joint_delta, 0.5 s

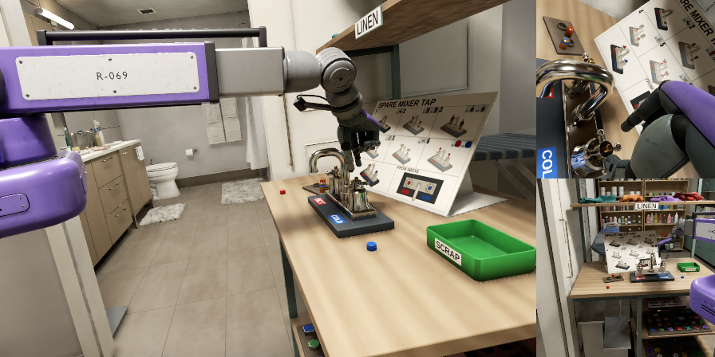R joints 18 86 95 29 -61 -54, 687 -119 148, 0 -1 -100, 90 44 0, 16, tips 15 23 122, 15 72 123, 6 36 87, -8 31 78, -18 32 70. Torso joints 692. Base. Camera 180 -666 304, 45 87 -22, 87 -48 -13

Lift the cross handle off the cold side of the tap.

R497473499497538518497t500502501i500497500m499500500r500499499l500501501 B500500500
